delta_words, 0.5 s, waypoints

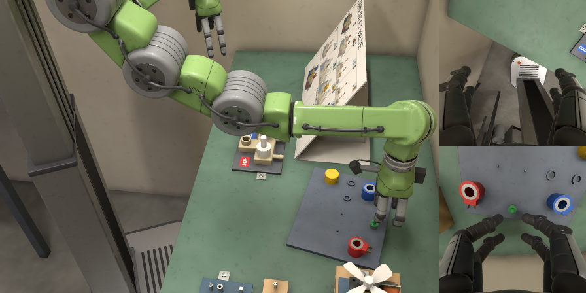R 288 835 643, 0 100 0, 23 0 97, 28, tips 18 -22 146, 18 22 146, -18 22 147, -18 -22 146. L -89 718 1207, 0 100 0, 25 0 -97, 126, tips 18 74 147, 18 -74 147, -18 -74 147, -18 74 147. Base. Camera 908, -6 69 72, 100 9 0

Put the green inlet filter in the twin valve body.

R left 1 down 16 close 4t500503500i500497500m500496500r500503500 L right 0
